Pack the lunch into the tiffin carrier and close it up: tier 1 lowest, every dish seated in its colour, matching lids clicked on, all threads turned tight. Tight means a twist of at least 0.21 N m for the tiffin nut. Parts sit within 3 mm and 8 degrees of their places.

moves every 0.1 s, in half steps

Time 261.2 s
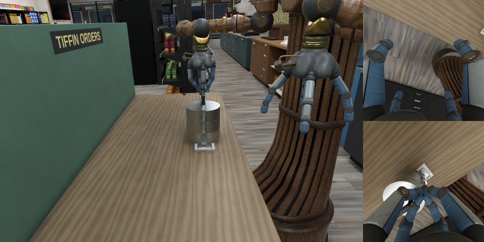C522 R521578546500600500600500498005t500487679i512499679m500512679r488500679e503511648 L586565417500600500409500541196t500610679i610500679m500390679r390500679e685524405

R503506501499596498500e501514502
R502506504500594500500
R502506504500594500500i499502500m499500500
R504506503500596500500e500512500
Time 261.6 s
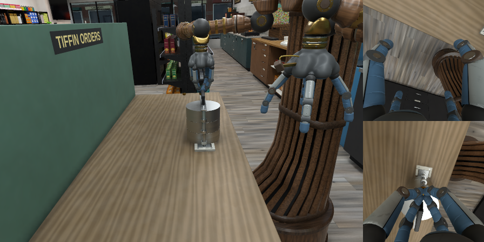C522 R520578546500600500574500433005t500487679i512499679m500512679r487500679e504514648 L586565417500600500409500541196t500610679i610500679m500390679r390500679e685524405

R503506501500596500500i499502500
R503506501500594500500m500499500
R501506502500594500500i499503500m500499500r501500500e501514497
R501506502500596500500m500499500
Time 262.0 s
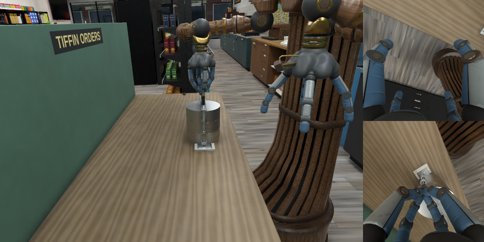C522 R520578546500600500513500401005t500487679i512499679m500512679r487500679e504515648 L586565417500600500409500541196t500610679i610500679m500390679r390500679e685524405

R503506501500596500500m500500499e500510496
R504508503500596500500m499500500
R502508504500594500500
R501506502499594498500m500499500e502516499
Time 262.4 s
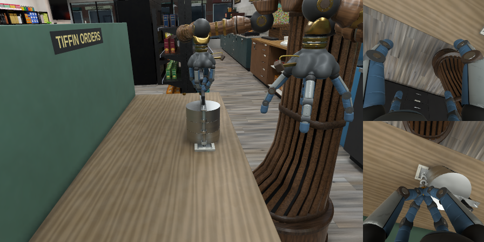C522 R521578546500600500445500416006t500487679i512500679m500512679r487500679e504518648 L586565417500600500409500541196t500610679i610500679m500390679r390500679e685524405

R501508502499596498500
R501508502500596500500i500501500
R504508503500596500500r502499500e502518499
R504508503500594500500i500501500e502512495
